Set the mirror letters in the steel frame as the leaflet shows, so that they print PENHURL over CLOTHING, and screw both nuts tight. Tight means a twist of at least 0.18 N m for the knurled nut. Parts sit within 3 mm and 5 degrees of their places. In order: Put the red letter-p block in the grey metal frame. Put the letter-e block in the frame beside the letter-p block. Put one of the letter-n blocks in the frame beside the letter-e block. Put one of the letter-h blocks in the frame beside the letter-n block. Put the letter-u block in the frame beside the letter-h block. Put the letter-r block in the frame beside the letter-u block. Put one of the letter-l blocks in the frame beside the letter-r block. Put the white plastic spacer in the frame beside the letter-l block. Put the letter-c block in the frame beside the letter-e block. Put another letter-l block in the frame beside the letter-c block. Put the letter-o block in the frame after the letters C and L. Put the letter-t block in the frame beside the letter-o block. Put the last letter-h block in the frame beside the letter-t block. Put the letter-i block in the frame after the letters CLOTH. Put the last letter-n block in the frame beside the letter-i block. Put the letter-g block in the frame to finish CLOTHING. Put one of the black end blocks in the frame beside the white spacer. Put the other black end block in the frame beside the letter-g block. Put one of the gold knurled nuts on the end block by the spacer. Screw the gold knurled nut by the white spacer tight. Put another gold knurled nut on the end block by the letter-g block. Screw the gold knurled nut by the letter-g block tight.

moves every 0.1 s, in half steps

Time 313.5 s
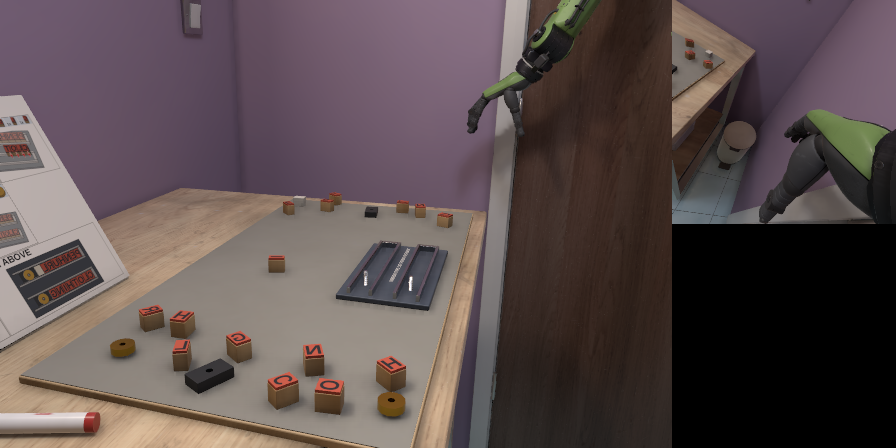C517 R596546582500600500415500553096t515488623i521606624m504606625r487607622e657437566

hold
Rm500498500
Ri498500500m500481499r500489501
Ri496500500m500456485r500458494
Ri495500500m502445462r502436467
Rm502458456r503448447
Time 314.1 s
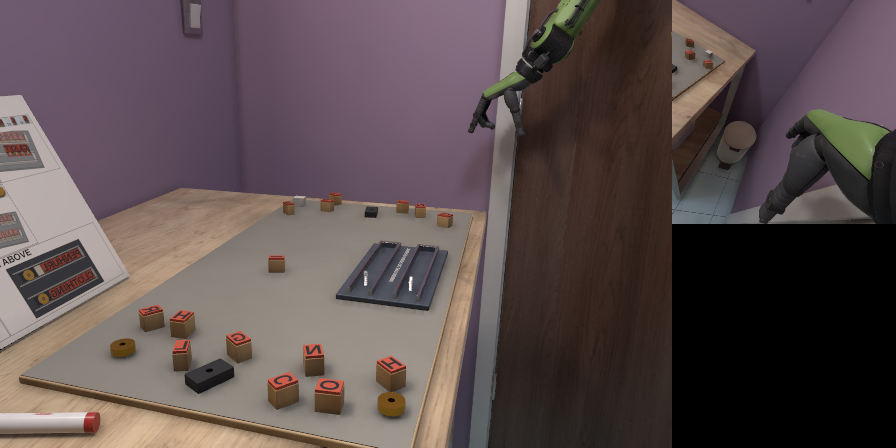C517 R596546582500600500415500553076t515488623i517605624m505553600r488551604e657437566

Ri498500500m502482468r502477457
Rr501496478
Rm500499494r500499493
Rt500501500i500499500m500500496r500500495
R505498503501502502500t500509501i500491501
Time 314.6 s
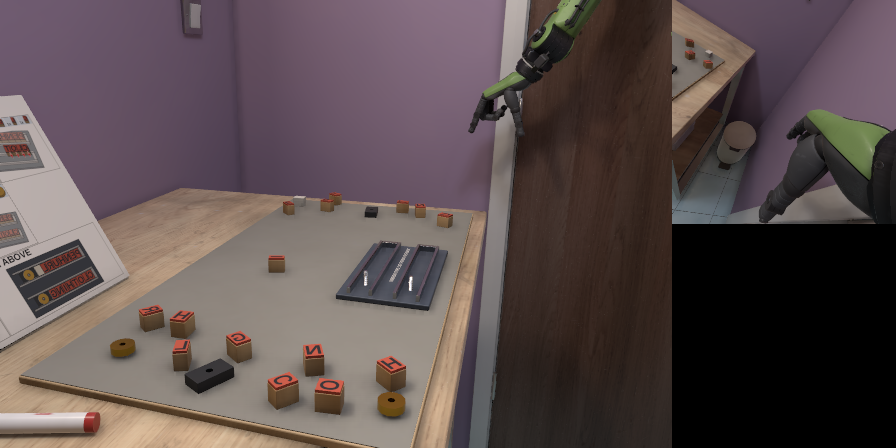C517 R596546582500600500415500553070t515489623i516604624m506544575r490539567e657437566

R510498508503504505500t500513501i500488501
R520496511506510509500t500515501i500485501
R529494517510514514500t500513500i500486500
R537492521515516517500t500513500i500487500
R537492523519518518500t500514500i500488500
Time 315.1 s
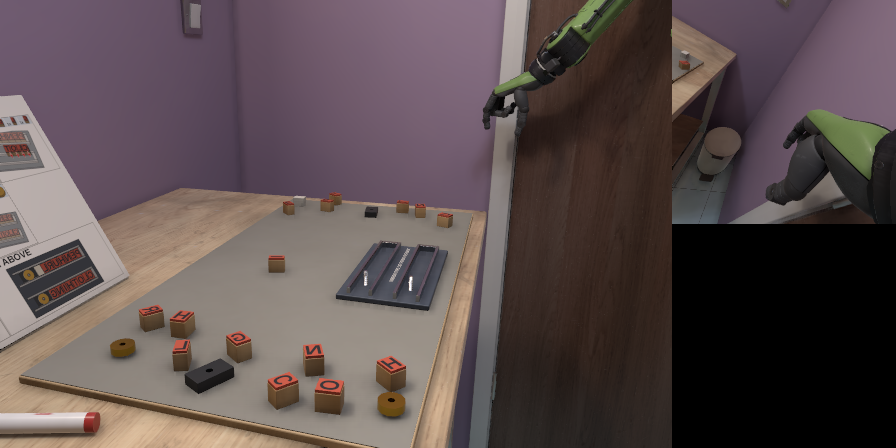C517 R602544587490599509422486561038t515510624i516582625m506544575r490540566e674444565

R533490524523520517500t500513500i500488500
R526488526526522514500t500510500i500493500
R519486526525526510500t500507500i499495500
R513488526524530506500t500501500i499497500
R508492523521534503500i499500500
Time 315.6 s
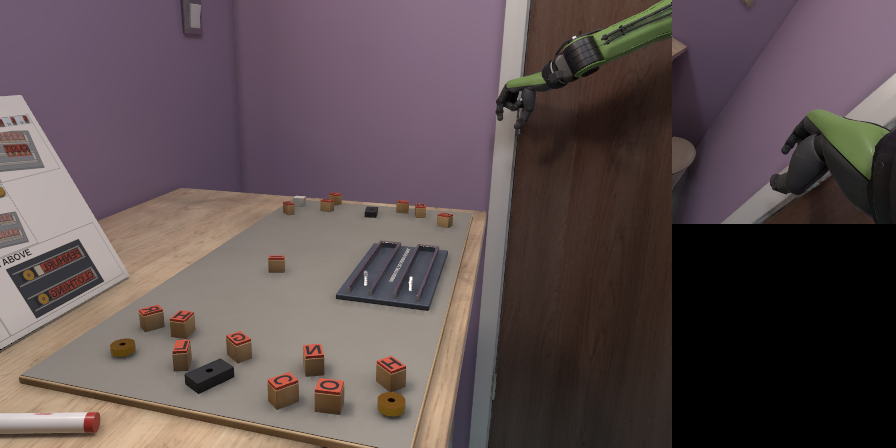C517 R608541595485593533439465571021t515522624i515572625m506544575r490540566e697472554

R501496520515536500500t501506499i501492499m500500499r500500499
R490500517507538496500t499500500i500499500
R479504514498538492500t500507499i501492499m500500499
R463506510489534489500t499499500i499502500m500500501
R453506510481528484500t500499500m500500501
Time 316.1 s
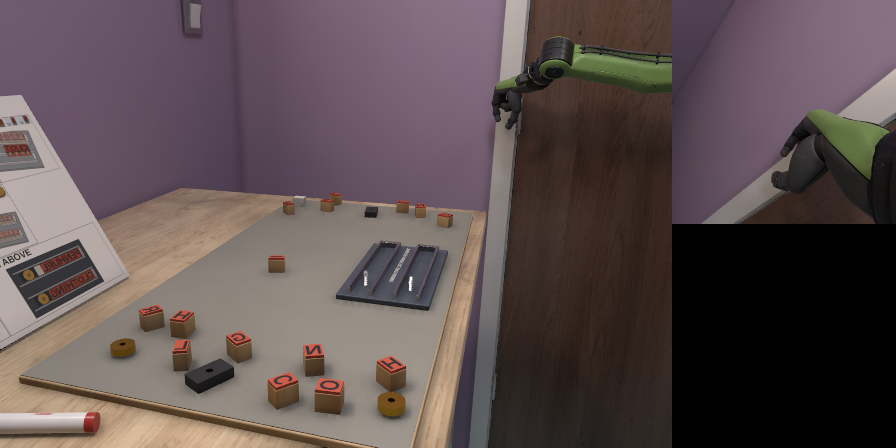C517 R605542598500593536461467586014t515526624i516567625m506544574r490540566e686512539

R446506514474522482500
R442502522470516481500
R444496523471510483500
R452492521476504486500
R470492512485500492500
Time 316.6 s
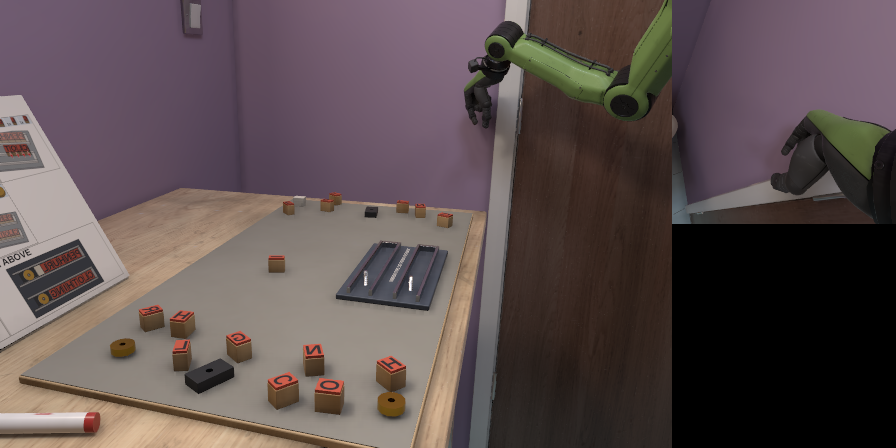C517 R590543602520598510469496595018t515523624i515570625m506544574r490540566e651522539

R489494505493500498500
hold
R502500499500500500500
R500500500
hold
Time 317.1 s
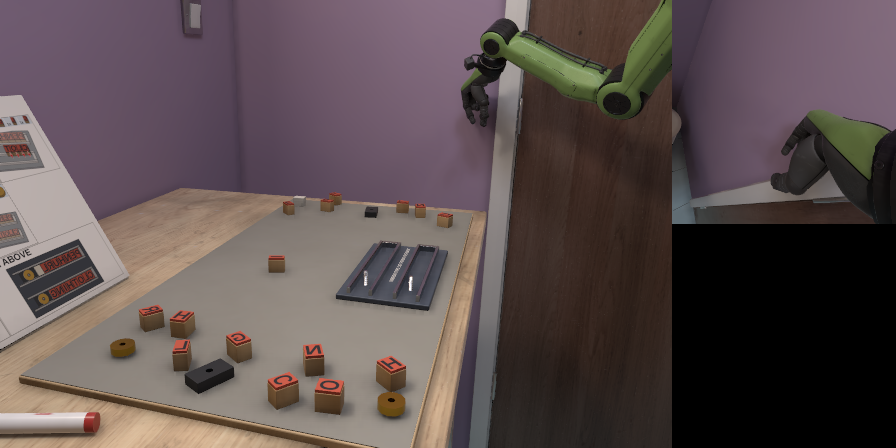C517 R590542602520598509469498595018t515523624i515570625m506544574r490540566e648521539

B500500503
B500500513
B500500526
R498500499 B500500540
B500500551
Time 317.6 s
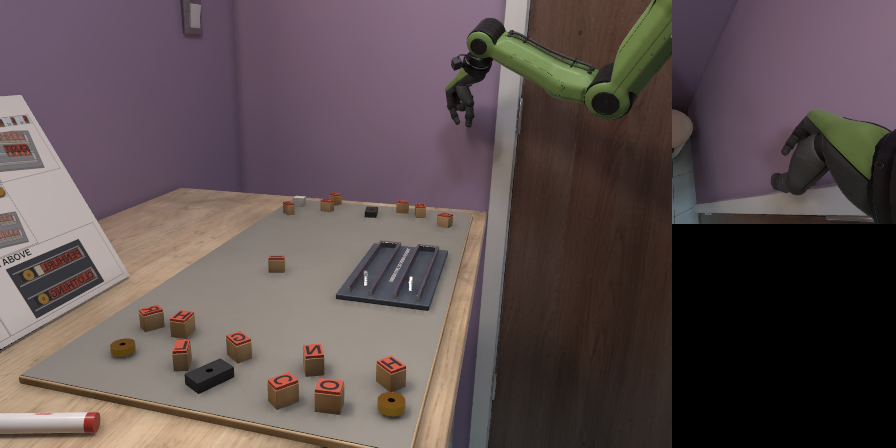C517 R576542597519598510461498592018t515523624i515570625m506544574r490540566e641521539

B500500561
R498498499 B500500569
B500500575
B500500579
R499500498 B500500581
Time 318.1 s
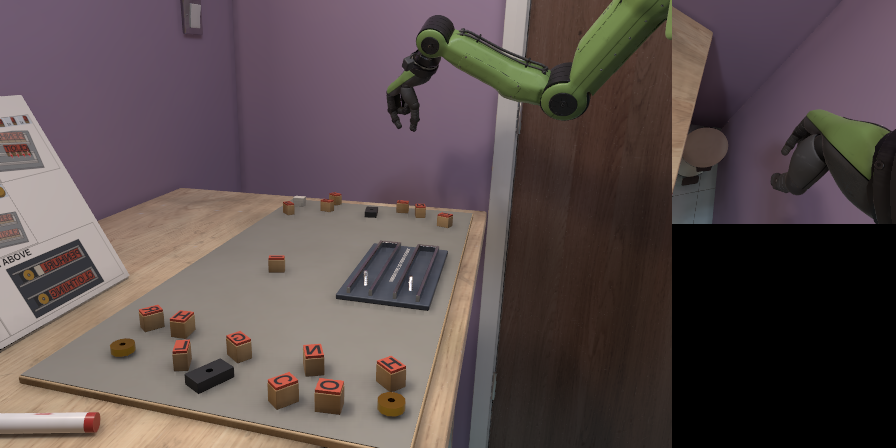C517 R537542574516598515439498579018t515523624i515570625m506544574r490540566e616521535

R499500498 B500500580
B500500578
B500500572
B500500565
B500500555
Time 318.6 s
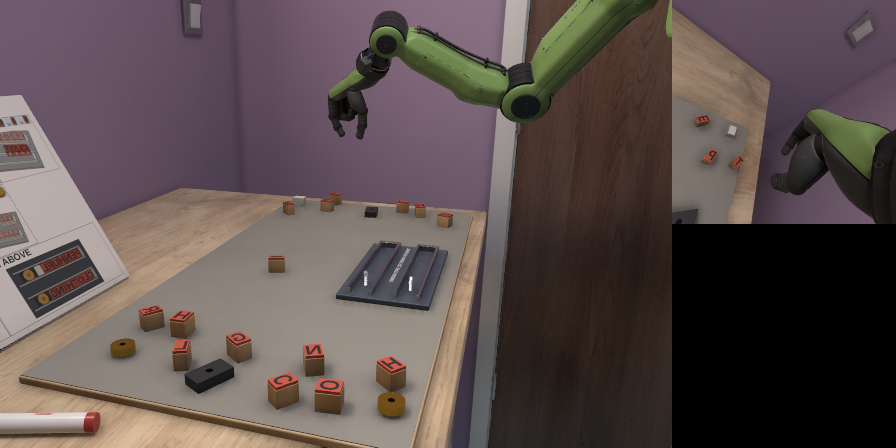C517 R506542541512598518421498561018t515523624i515570625m506544574r490540566e591521524

B500500544
R501500502 B500500532
B500500518
R502500501
R502500501
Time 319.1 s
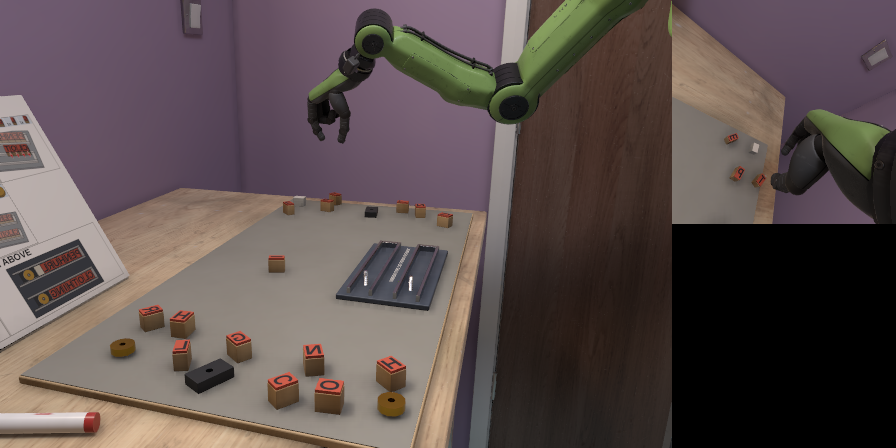C517 R498542530510598520416498554018t515523624i515570625m506544574r490540566e583521518

hold
hold
hold
hold
R500508500e500508500
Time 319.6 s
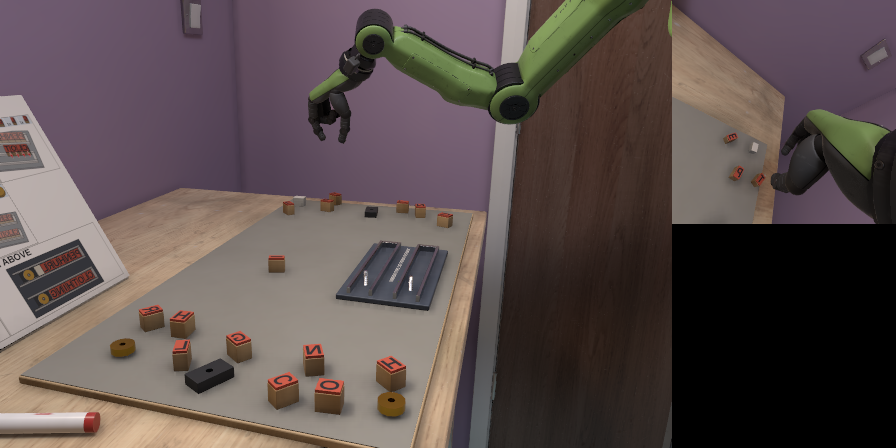C517 R498542530510598520416498554018t515523624i515570625m506544574r490540566e583521518

R500522500e500522500
R500540500e502538499
R500550500e502546499
R500552500e502548499
R499546498e500546500
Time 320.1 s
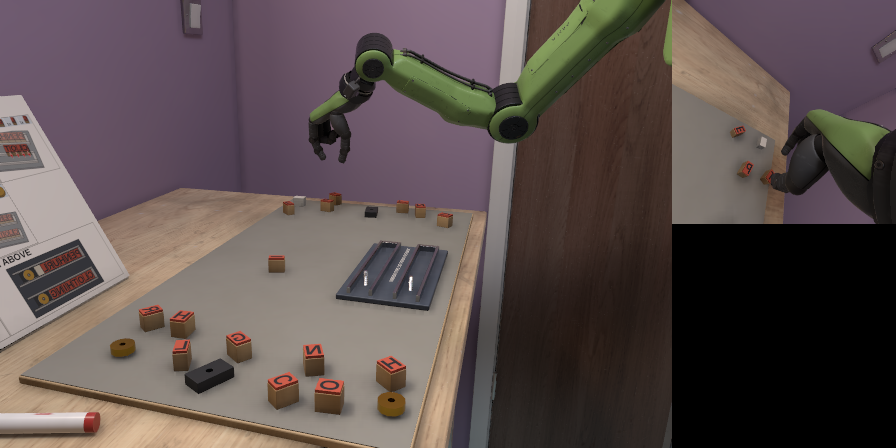C517 R499553531510598519416498554018t515523624i515570625m506544574r490540566e584530518

R499532498e496540501
hold
hold
hold
R502502499
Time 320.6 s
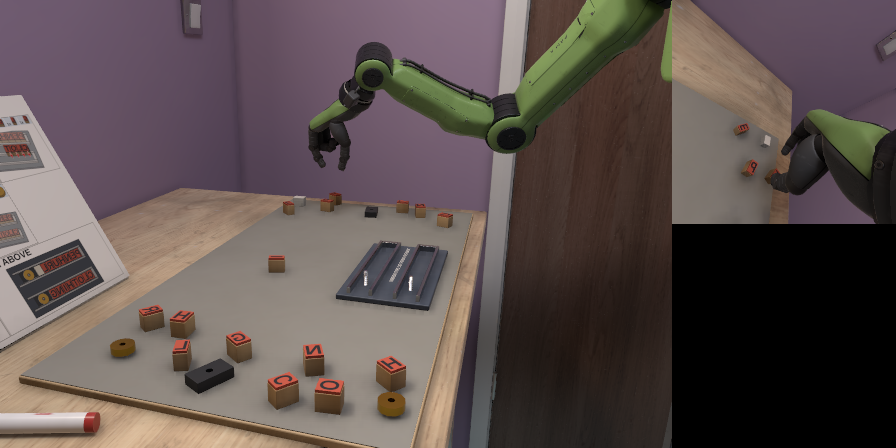C517 R498556530510598520416498554018t515523624i515570625m506544574r490540566e583535518

hold
R500504500
R501516502
R503530503500498500500
R503530503
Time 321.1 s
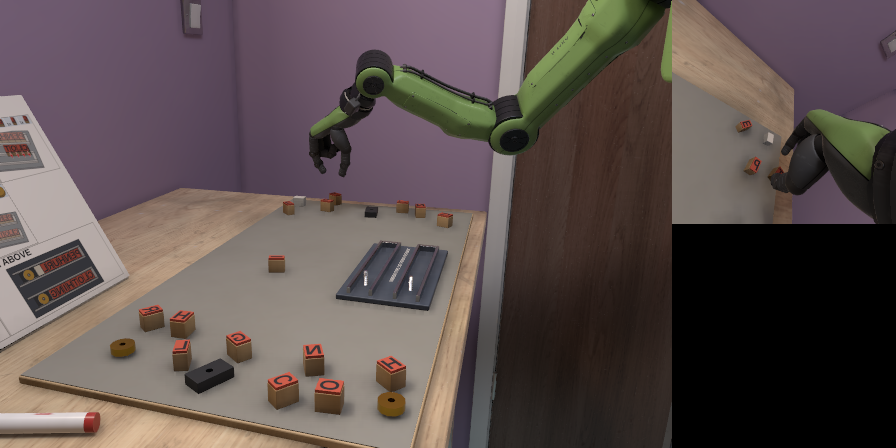C517 R499560531510598520416498554018t515523624i515570625m506544574r490540566e584536518

R502518501500498500500
R500508500
hold
hold
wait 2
R495524495498496501500
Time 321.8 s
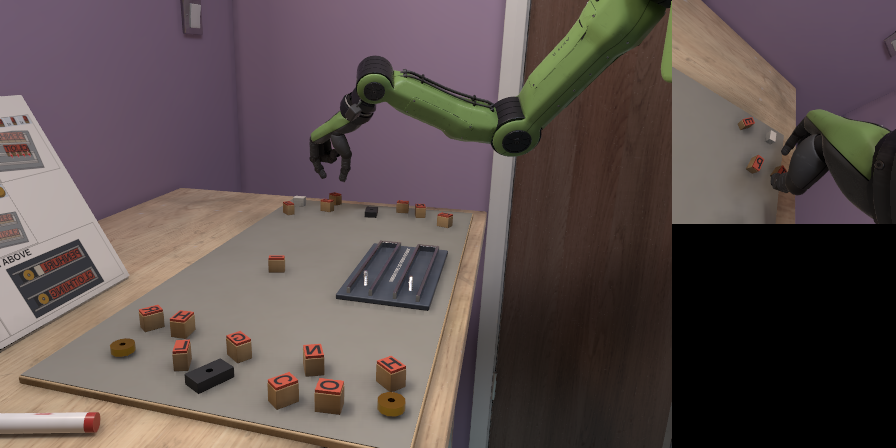C517 R499562531510598520415498553018t515523624i515570625m506544574r490540566e585536518

R488548493496494501500
R486552493496494501500
R488538495496496501500
R495528495
R498524499498500501500t500503500i500497500
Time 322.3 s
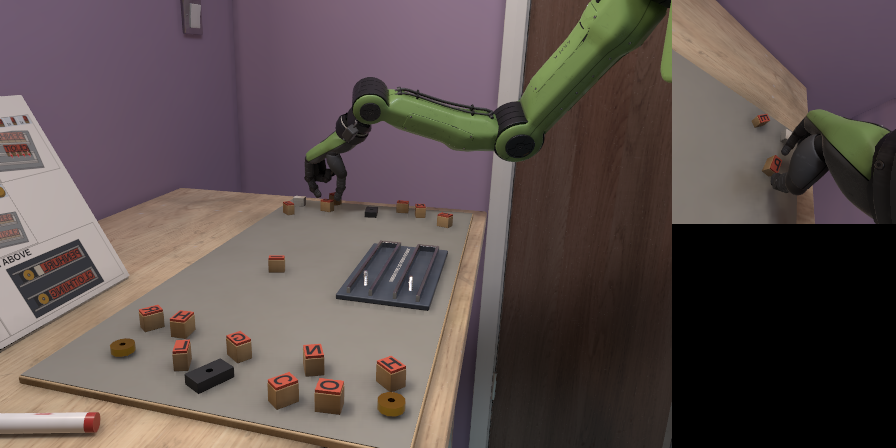C517 R496572530509598517413499550018t515523624i515570625m506544574r490540566e586538515

R500518500t500504500i500496500
R500512500
R500506500500500500500t500503500i500496500
Rt500503500i500496500
Rt500503500i500496500
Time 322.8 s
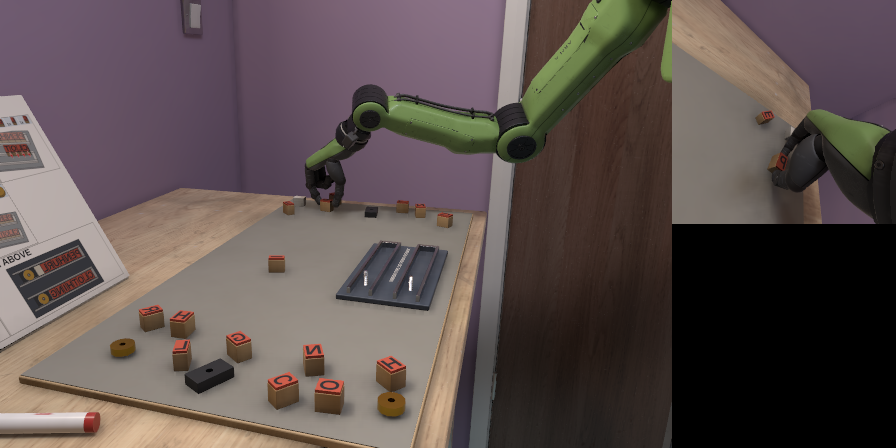C517 R496575530509598516413500550011t515528624i515565625m506544574r490540566e586539515

Rt500501500i500501500
Rt501506498i501493498m500500499
Rt501513496i502486495m500500497r500500497
R500498500t502518494i503480493
R500486500i503482494m500500497r500500497
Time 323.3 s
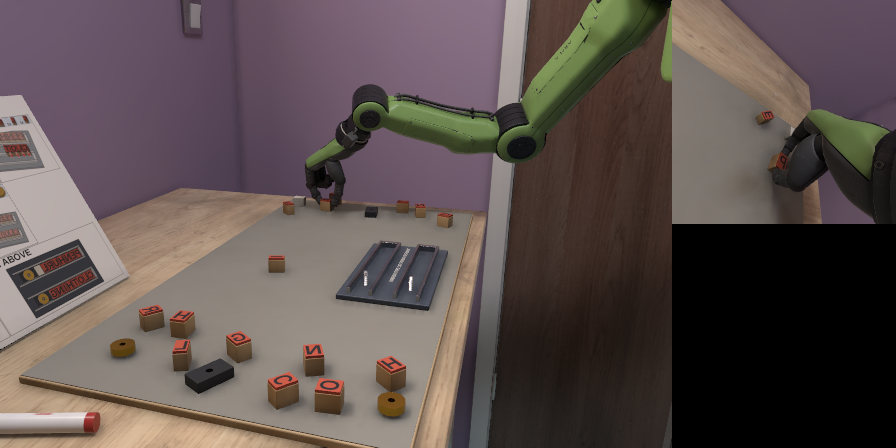C517 R496575530509598516413500550009t515530624i515563625m506544572r490540563e586539515

R502470499502502499500m500500497r500500497
R510450497502504499500m500500497
R523440494504506499500m500500497r500500497
R555448489504512499500
R587468485501518498500m500500497r500501497
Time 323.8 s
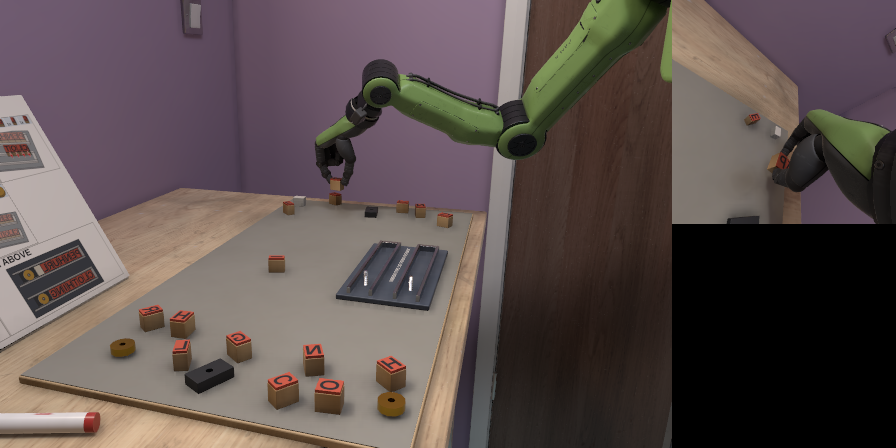C517 R504563528510598518417499556008t515530623i516563625m506544568r490540559e588538518

R607484484502518499500
R613494482502516501500m500500497r500501498
R613498482501516504500
R613500480499518504500m500501497r500501499
R611502481499520502500
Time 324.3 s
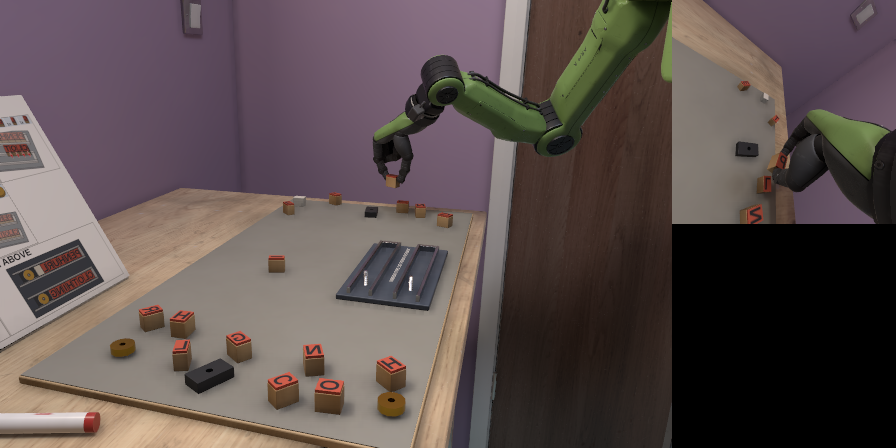C517 R533561524509598517426495567009t515530623i516563625m506545563r490542557e609538528

R607506482498522499500
R591512486497518497500r500501499
R569518488497514495500
R540514494
R514506496499504496500
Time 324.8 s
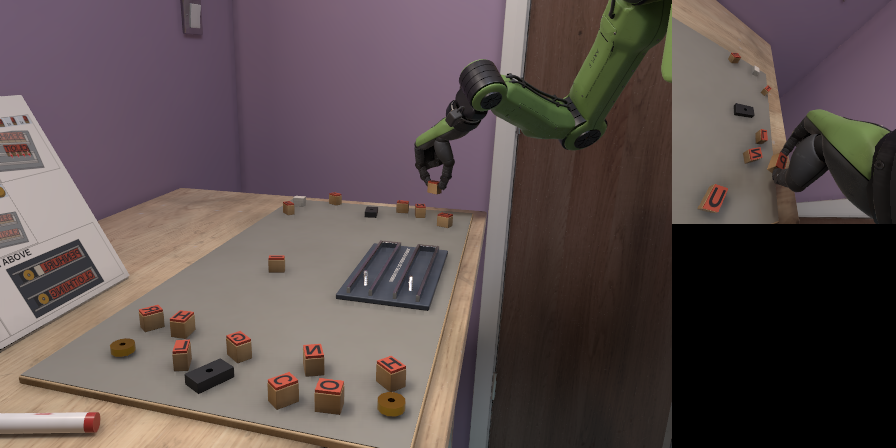C517 R551564521513598514435498576009t515530623i516563625m506545563r490543556e622536533

hold
hold
hold
R502500499
B500500504
B500500514
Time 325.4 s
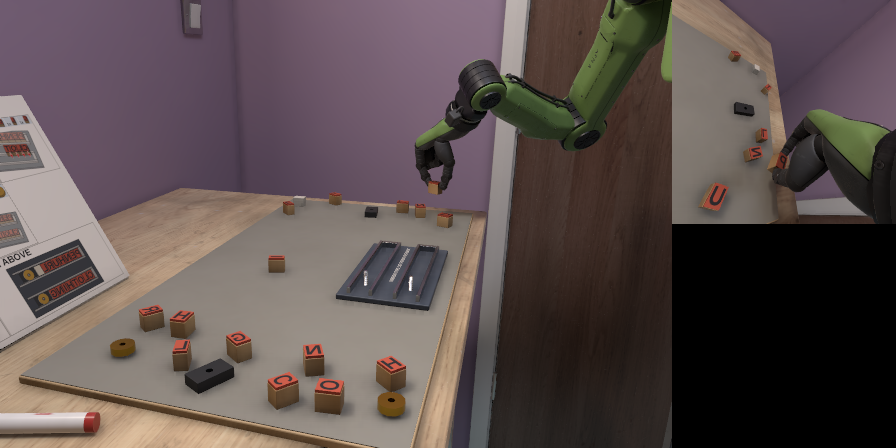C517 R551564521514598514435499576009t515530623i516563625m506545563r490543555e622536533

B500500528
R498500499 B500500543
B500500556
B500500567
R499500498 B500500573
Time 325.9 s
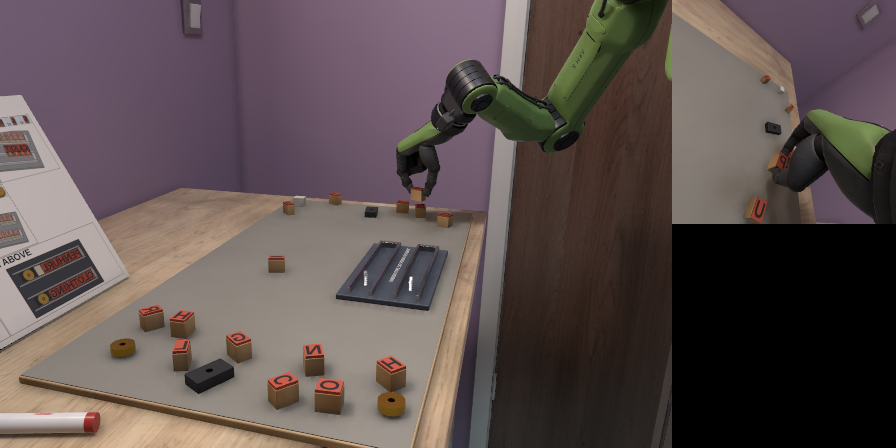C517 R538564505512598516424499564009t515530623i516563625m506545563r490543555e607536527

B500500576
R499498498 B500500577
B500500575
R499500498 B500500568
B500500559
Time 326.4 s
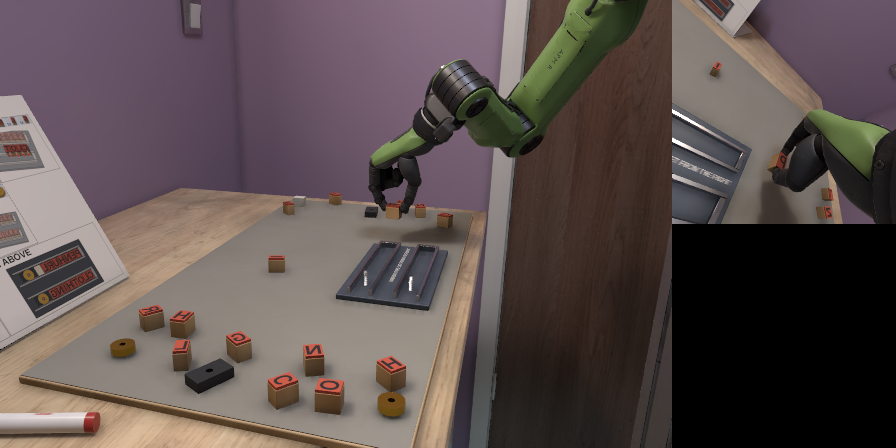C517 R524564474507598518409499542009t515530623i516563625m506545563r490543555e584536514

B500500547
R502500501 B500500534
B500500518
hold
R501500502
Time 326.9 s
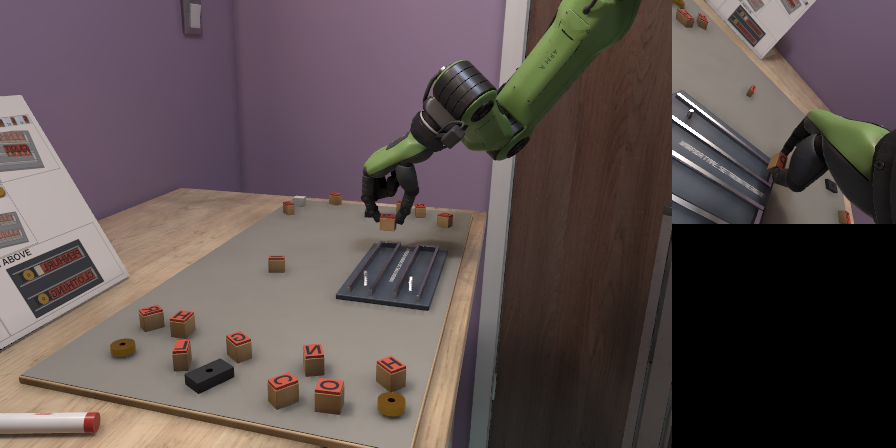C517 R521564461505598519405499532009t515530623i516563625m506545563r490543555e577536507

hold
hold
hold
R501516502
R502530506498498499500
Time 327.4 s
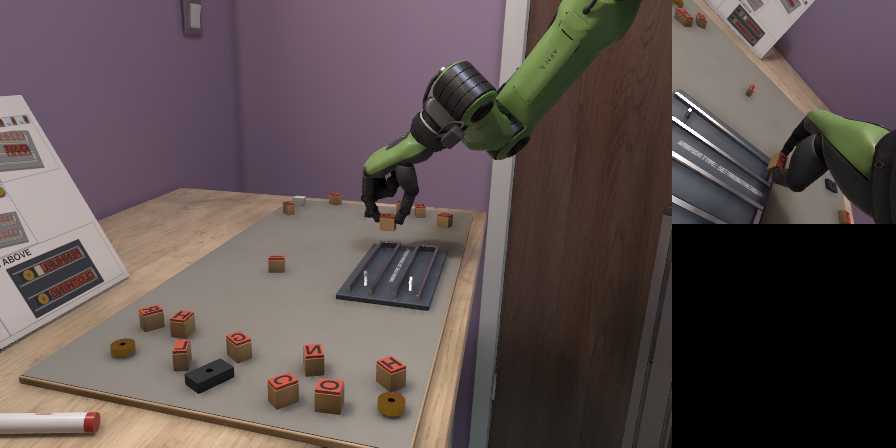C517 R521565462505598519405499532009t515530623i516563625m506545563r490543555e577536508

R503530505
R502518501498500499500
R500508500
hold
R500500500
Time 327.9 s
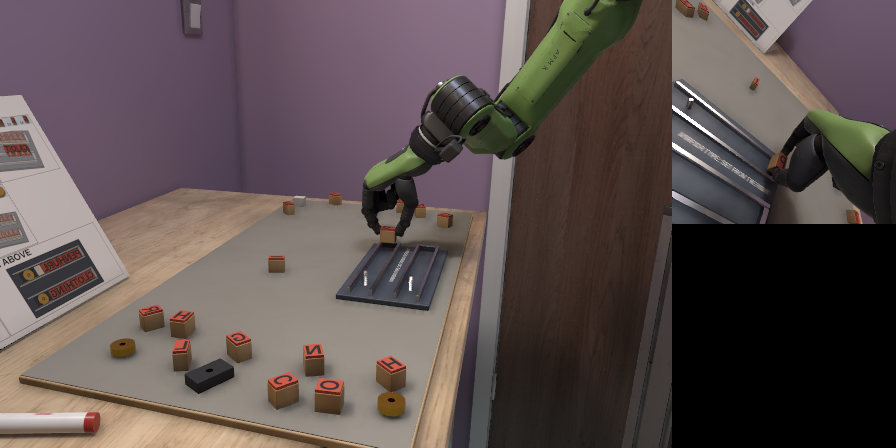C517 R521570462506598518405500532009t515530623i516563625m506545563r490543555e579536509

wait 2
R501504502
R501508504
R501510504
R501510502498500501500
R502512501
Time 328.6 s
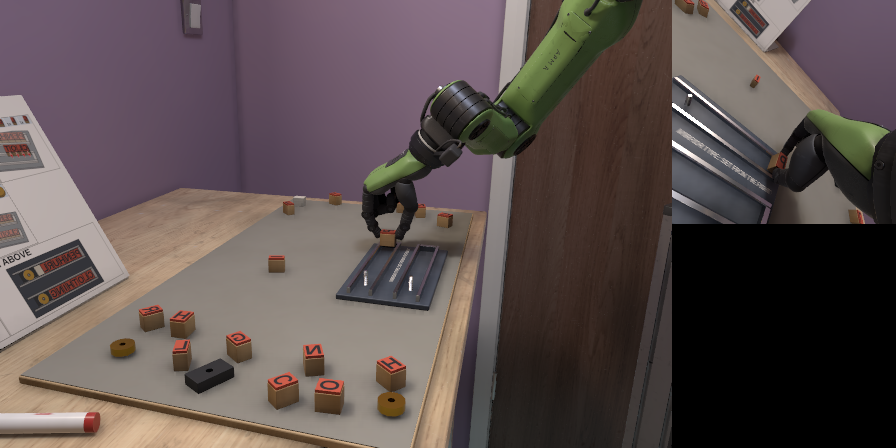C517 R522571463506598517405500532009t515530623i516563625m506545563r490543555e580536510

R502512501
R501508502
R501504502500500500500
R501502502
hold
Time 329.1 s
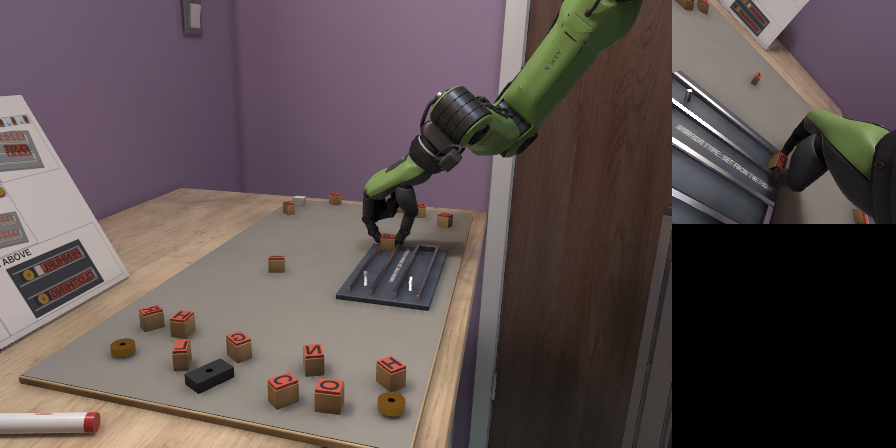C517 R522573464506598517405500532009t515530623i516563625m506545563r490543555e581535511

R501500502
Rt503517495
hold
hold
Rt501509498i501491498
Rt499500500i500500501
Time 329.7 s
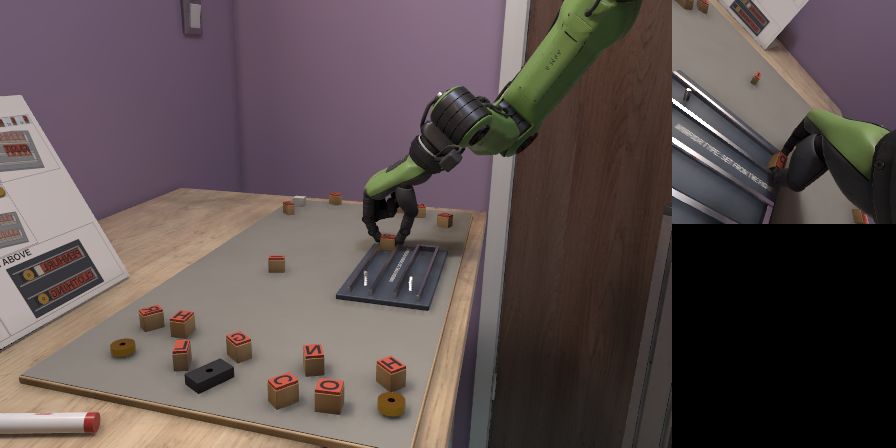C517 R522573464506598517405500532009t516530624i516563625m506545563r490543555e581535511

Rt500499500i500502500
Rt500498500i500503500
Rt500497499i500503499
hold
Rt500498500m500500501r500500501
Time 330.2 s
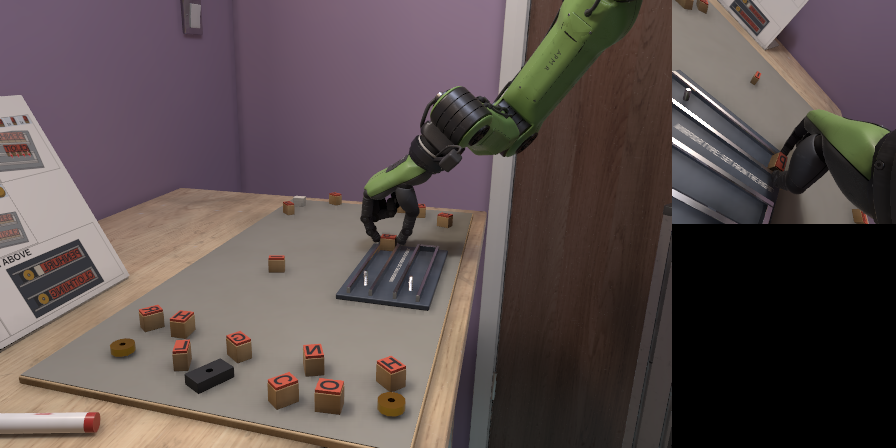C517 R522573464506598517405500532015t516526623i516567625m506545563r490543555e581535511

Rt500498501i500501501m500499505r500498505
R501492498i500502501m500498507r500499505
R499476496502500501500t500498500m500498508r500499505
R485462498507504502500i499501500m500500506r500499506
R459456503511508501500m500500502
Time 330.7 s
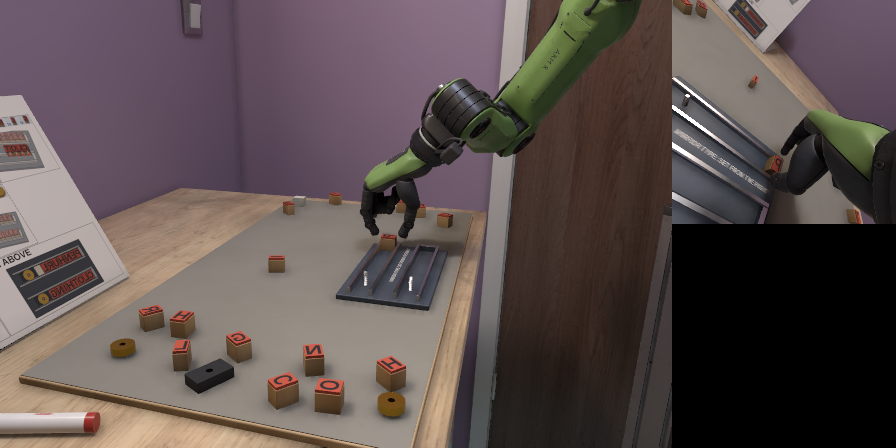C517 R521569464505598519405499533018t515524624i516570626m506543571r490541562e579535510

R435462511513514501500t500500501m500500502
R414470519512520499500m500500502
R406478529512526497500r500500501
R405488538509528495500
R411494547507530496500
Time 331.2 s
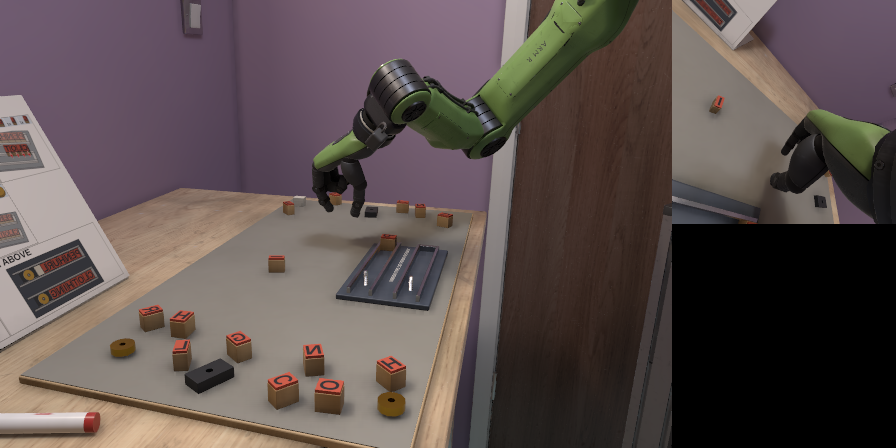C517 R500562469512596527413497549018t515524625i515570626m506543574r490540566e563534499

R415496554506532498500
R421494560504534499500
R424492566502534501500
R425490570501530502500
R425490570499526504500
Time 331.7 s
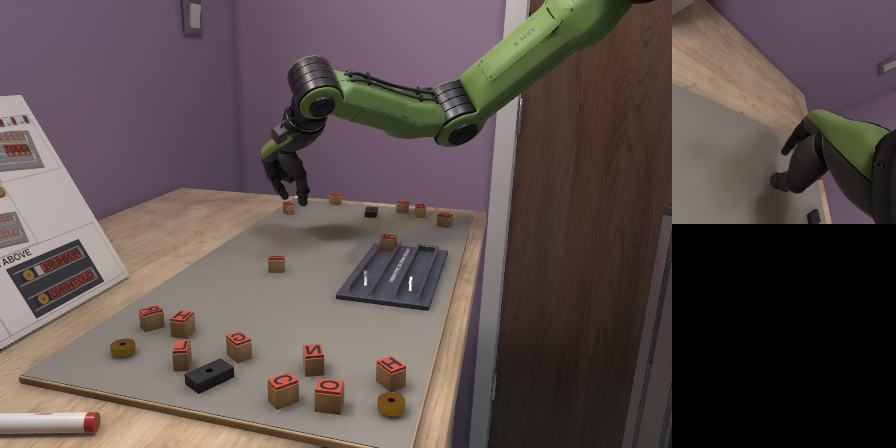C517 R480561484521595524431497572018t515524625i515570626m506543574r490540566e550527493

R432492562498520507500
R446496552496512507500
R464498535498506507500
R484500517
hold
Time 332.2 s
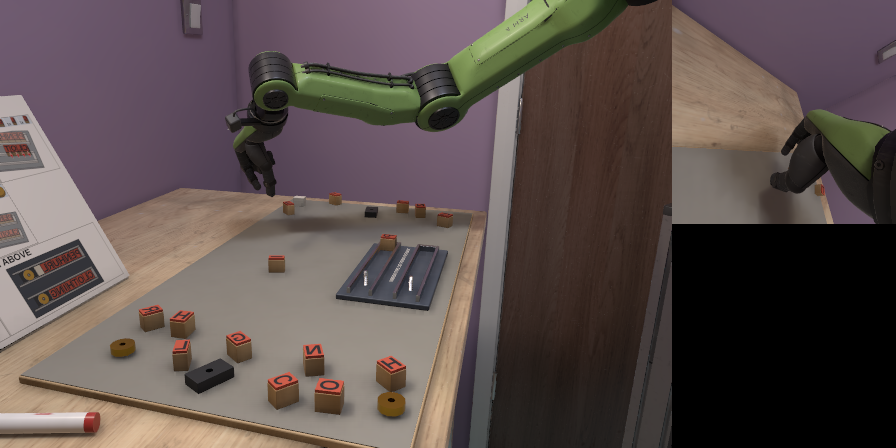C517 R467560494520596520439497579018t515524625i515570626m506543574r490540566e543521490

R500500500501500502500
R500500500
B500500495
B500500481
R502500501 B500500462
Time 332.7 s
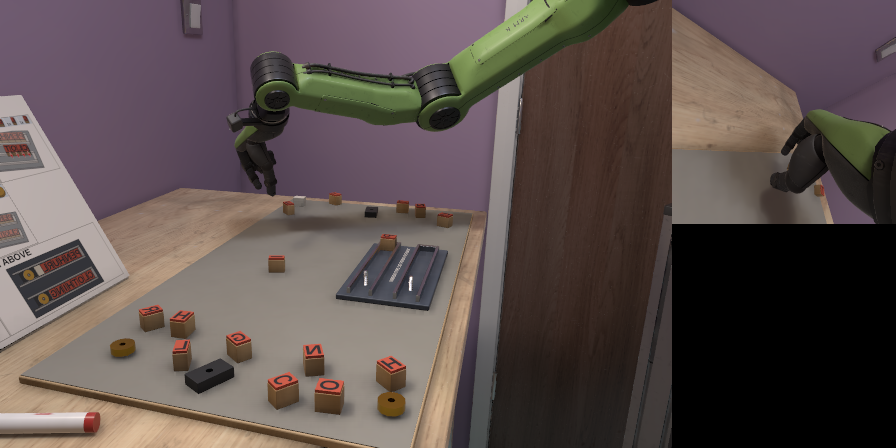C517 R468560498520596520441496580018t515524625i515570626m506543574r490540566e544521493

B500500448
R501500504 B500500447
R501500502 B500500457
B500500476
hold
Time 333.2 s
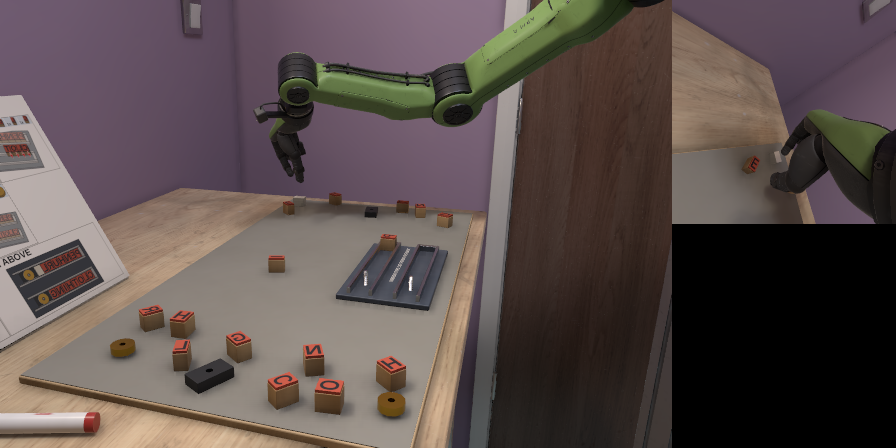C517 R480560525523596516454496589018t515524625i515570626m506543574r490540566e554521508

R498498494
hold
hold
hold
R500516500500498500500
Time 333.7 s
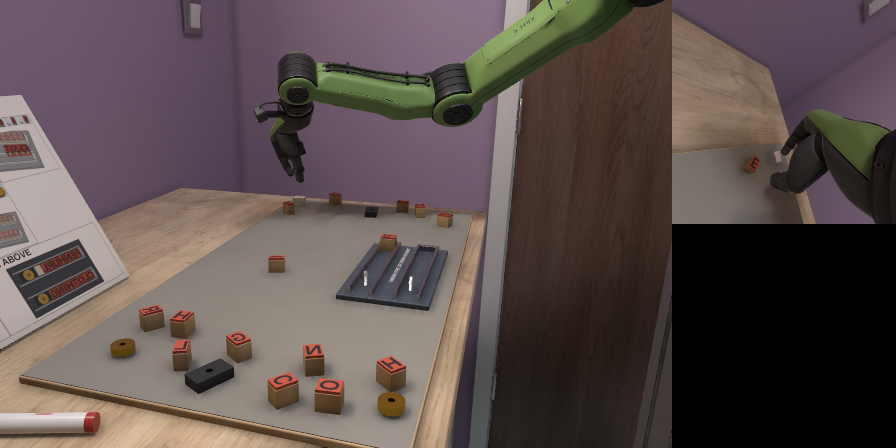C517 R480560524523596516454496589018t515524625i515570626m506543574r490540566e554521507

R499530498498498501500
R499530498498498501500
R499518498
hold
hold
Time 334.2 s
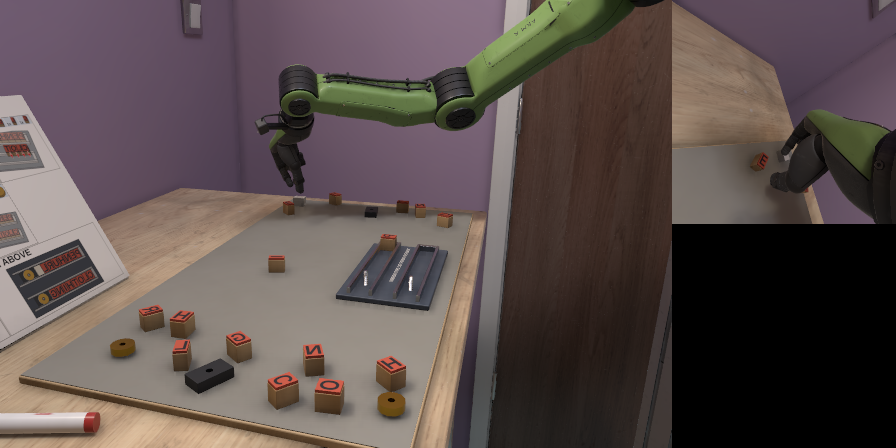C517 R480565524522596515452497588018t515524625i515570626m506543574r490540566e555523506

hold
R500500500
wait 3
R492510500498498501500
R484520502496498501500
R484528502495500503500
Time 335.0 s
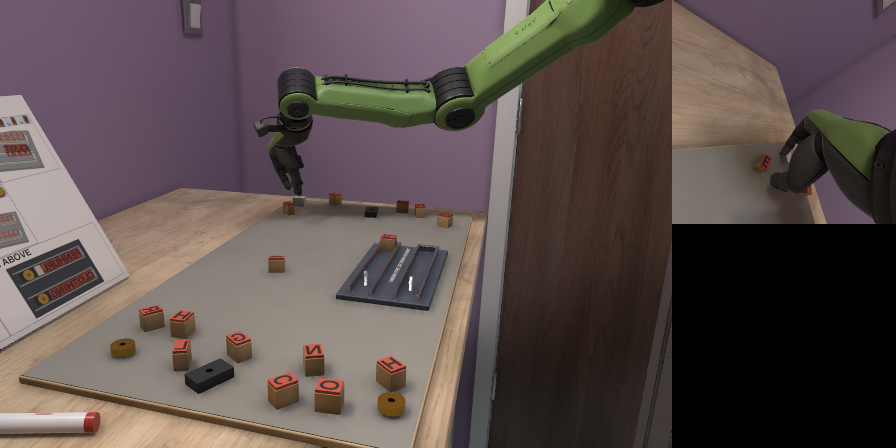C517 R478567524522597514452498588018t515524625i515570626m506543574r490540566e554522505

R488530501495500503500
R494530500
R498524499t500505500i500495500
R500518500498500501500t499506500i500494500
R500512500t499506500i500494500
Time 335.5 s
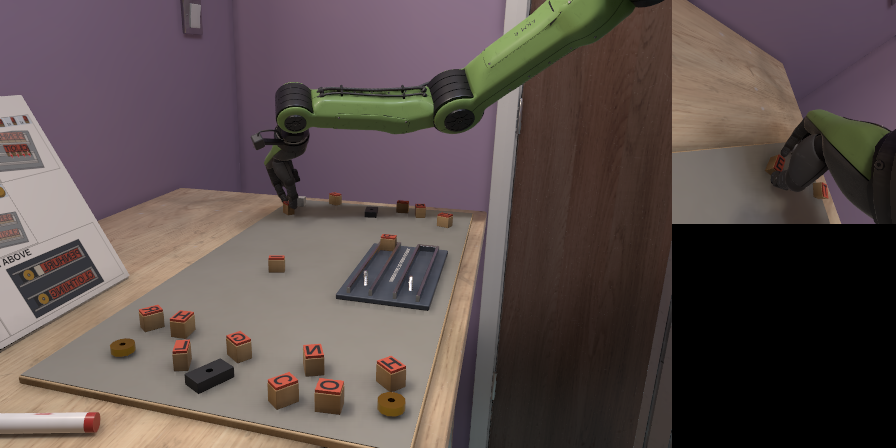C517 R476574524520597511452500588015t515526625i515568626m506543574r490540566e553523503

Rt500506500i501494500
R500502500t500502499i500497499
Rt501508497i501491497m500501499r500500499
Rt502516495i503484495m500500497r500500497
Rt502521493i503480493
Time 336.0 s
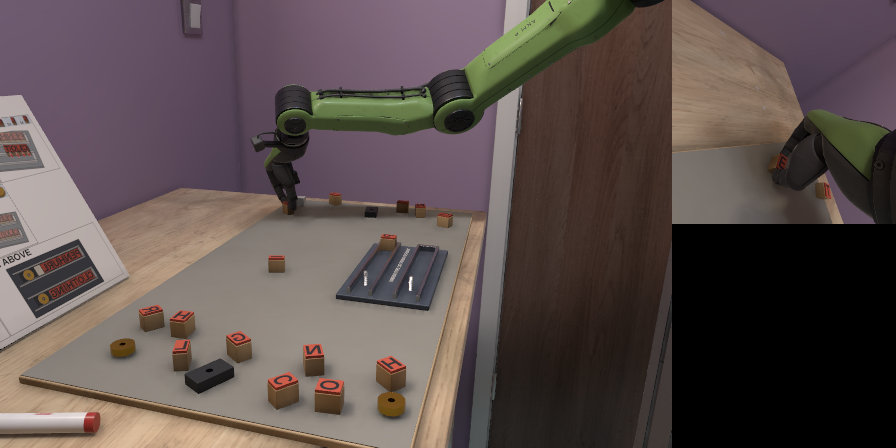C517 R476575524520597511452500588009t515530624i516563625m507544572r490540564e553524503

Rm500500497r500500497
R500496500m500500497r500500497
R500486500m500500497
R499470498502500499500m500500497r500500497
R501452496504496501500
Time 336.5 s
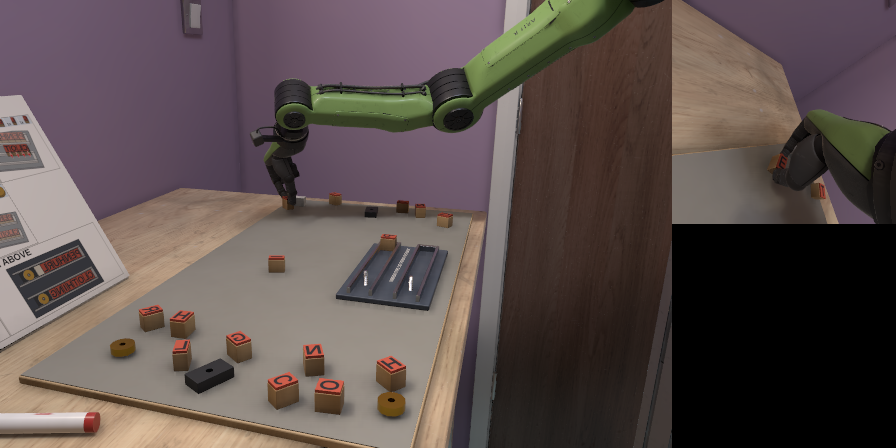C517 R476571524520597512452499588008t515530624i515563625m507544568r490540560e553523504

R500444492507490502500m500500497r500501497
R501458481510478506500
R503478472510468508500m500500497r500501498
R508490467513462509500
R507492465511462510500m500501498r500501498
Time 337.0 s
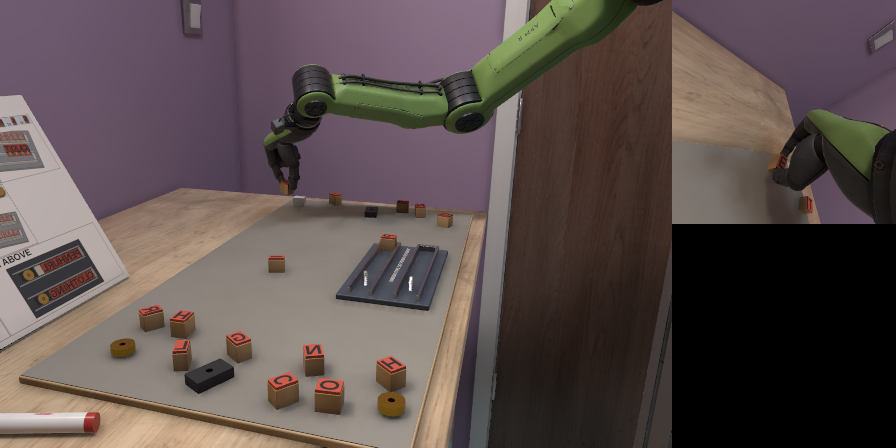C517 R476563519511597524435489575008t515530624i515563625m507544564r490542557e559524510

R511494462510462508500
R512492460510462508500
R516494460510462508500
R518494460510462506500
R519496462510462506500
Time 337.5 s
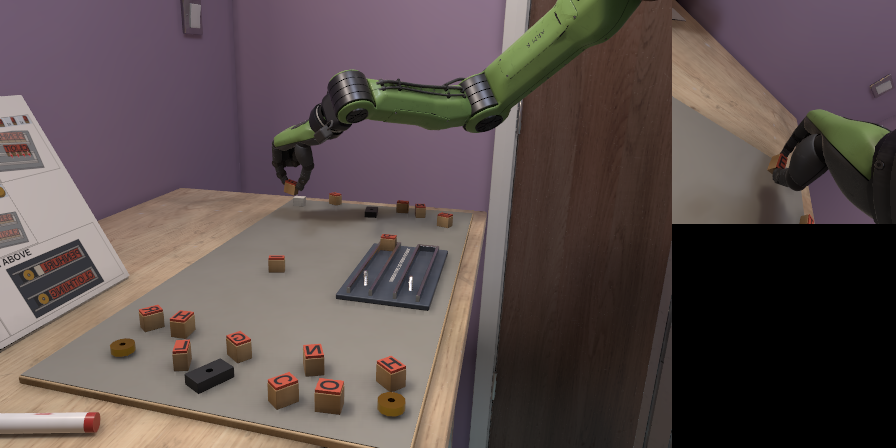C517 R480561509493594534413478544009t515530624i515563625m507545563r490542556e569525518

R517496464508462506500
R516498467508460506500
R516498467510460506500
R514500467509460504500
R513502470507462504500
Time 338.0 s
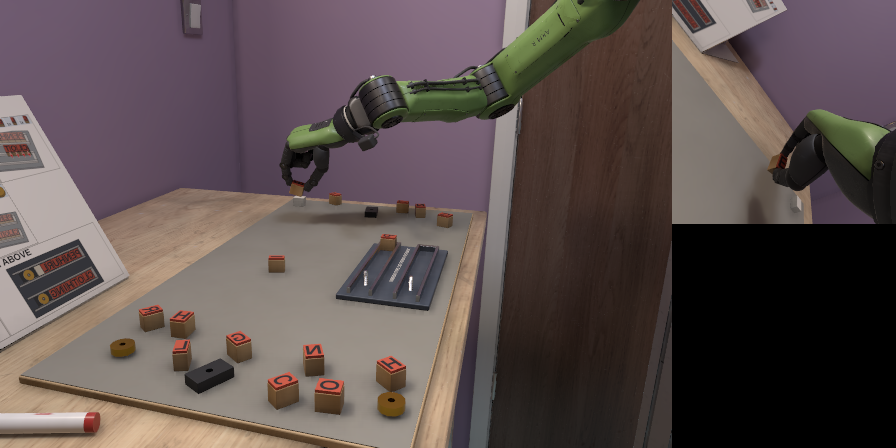C517 R484560501476590536405471509009t515530624i515563625m507545563r490542556e576520528

R511502472507462504500
R512504474507460502500
R508504477509460502500
R508506477508460500500
R506506478506460500500
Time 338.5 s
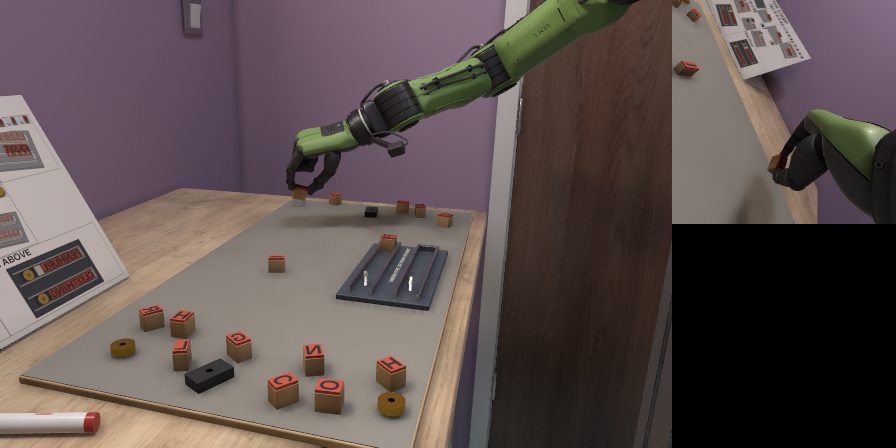C517 R485560495462587532408470473009t515530624i515563625m507545563r490542556e579510536

R507506480506460498500
R506504482506460498500
R506504482506460498500
R505504480505460497500
R507504480505460497500
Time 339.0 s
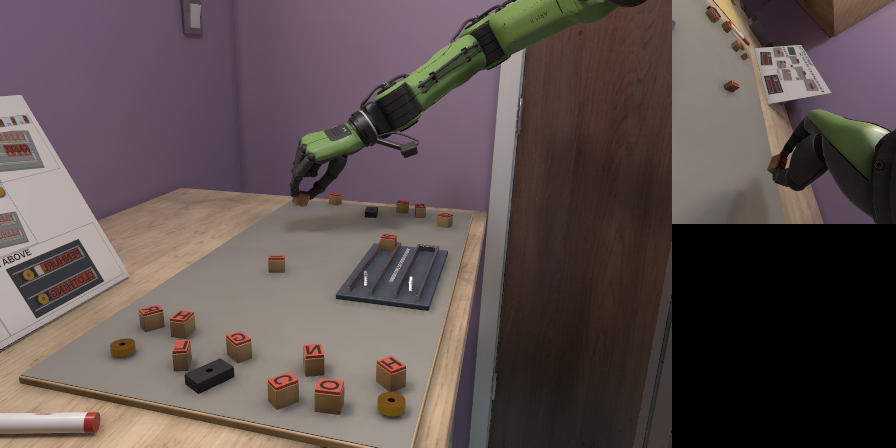C517 R486562490453586521424473441009t515530624i515563625m507545563r490542556e576497541

R507502481505460497500
R507500481505460495500
R509498481505460495500
R511498480505460495500
R513496480505460495500
